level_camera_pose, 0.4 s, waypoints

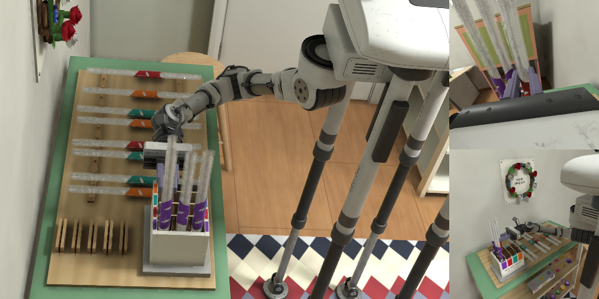R 20 1133 1053, 6 -1 -100, -100 0 -6, 19. Base. Camera 1366, 9 69 72, 99 -13 0
R505783513506499400400500494019 B500500500

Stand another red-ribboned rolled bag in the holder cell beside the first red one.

R505783513506500400400500494033
